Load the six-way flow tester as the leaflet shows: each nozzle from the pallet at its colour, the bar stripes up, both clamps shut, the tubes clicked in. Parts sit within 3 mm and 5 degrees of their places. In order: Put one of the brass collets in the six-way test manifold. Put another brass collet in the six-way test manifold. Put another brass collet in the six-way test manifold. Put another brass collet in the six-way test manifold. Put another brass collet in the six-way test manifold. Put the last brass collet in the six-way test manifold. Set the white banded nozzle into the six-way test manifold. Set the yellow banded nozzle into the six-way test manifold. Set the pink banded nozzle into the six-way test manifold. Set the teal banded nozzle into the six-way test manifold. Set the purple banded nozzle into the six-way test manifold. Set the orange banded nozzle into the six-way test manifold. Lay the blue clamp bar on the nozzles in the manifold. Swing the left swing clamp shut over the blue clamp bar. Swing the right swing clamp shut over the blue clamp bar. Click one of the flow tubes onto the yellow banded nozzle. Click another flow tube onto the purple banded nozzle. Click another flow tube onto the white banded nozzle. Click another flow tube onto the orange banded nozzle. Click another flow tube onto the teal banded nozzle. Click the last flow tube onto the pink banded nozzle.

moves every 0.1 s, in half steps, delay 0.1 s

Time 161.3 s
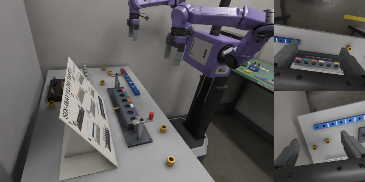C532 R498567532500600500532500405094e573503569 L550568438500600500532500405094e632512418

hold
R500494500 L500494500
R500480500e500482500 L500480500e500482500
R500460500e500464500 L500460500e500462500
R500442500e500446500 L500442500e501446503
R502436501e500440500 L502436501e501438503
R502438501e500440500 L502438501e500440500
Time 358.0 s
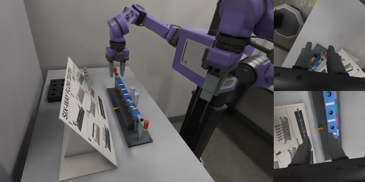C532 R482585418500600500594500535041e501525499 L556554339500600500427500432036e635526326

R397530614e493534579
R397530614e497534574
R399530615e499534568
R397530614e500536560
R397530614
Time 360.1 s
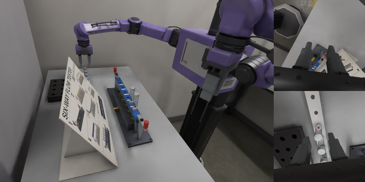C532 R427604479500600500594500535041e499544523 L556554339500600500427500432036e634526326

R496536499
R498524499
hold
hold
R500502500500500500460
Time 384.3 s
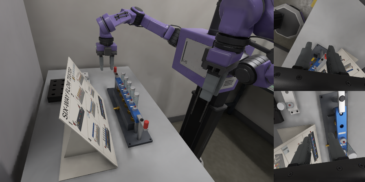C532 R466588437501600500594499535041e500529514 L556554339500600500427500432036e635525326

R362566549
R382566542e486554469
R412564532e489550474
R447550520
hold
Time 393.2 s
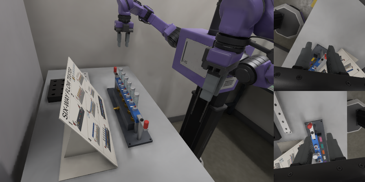C532 R486565473499600500594501535035e518526549 L556555339500600500427500432036e635526326

done
